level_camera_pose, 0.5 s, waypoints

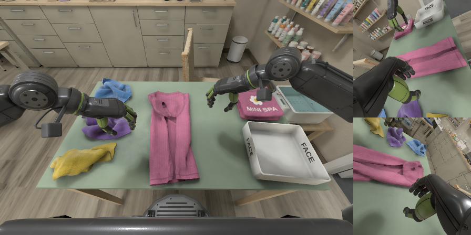R 159 371 343, 0 100 2, -89 -1 46, 42, tips 15 19 124, 21 75 125, 4 76 126, -13 76 122, -28 78 109. L -178 374 244, 5 100 -1, -90 4 -43, 41, tips 14 -19 125, 21 -75 126, 4 -75 126, -13 -75 122, -28 -77 109. Base. Head 0 52. Camera 521, 0 79 62, 100 0 0
R540593336500600502411499546042t500500500i500500500m500500500r500500500l500500500 L455593311505600499410504457041t500500500i500500500m500500500r500500500l500500500 B500500500 E500500

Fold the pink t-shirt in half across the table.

R546593330500600499414500551042l500499500 L451593315500600499413500451042m500501500
